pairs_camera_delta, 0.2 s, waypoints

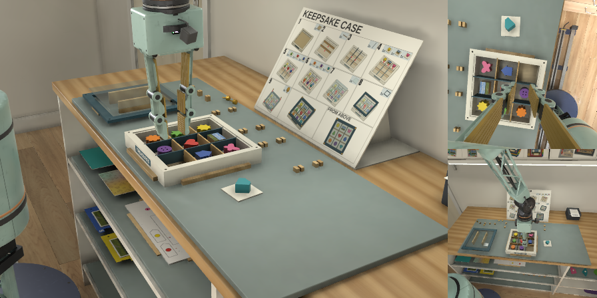R -107 -52 1148, 1 90 43, -87 22 -44, 35. Base. Camera 546, 0 -91 -43

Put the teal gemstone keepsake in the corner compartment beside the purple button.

position x=+41 y=+17 z=-31 rotation rx=+0.0 ry=-1.4 rz=-0.6 grip=+11 | base forward=+0 left=+0 turn_left=+0.0
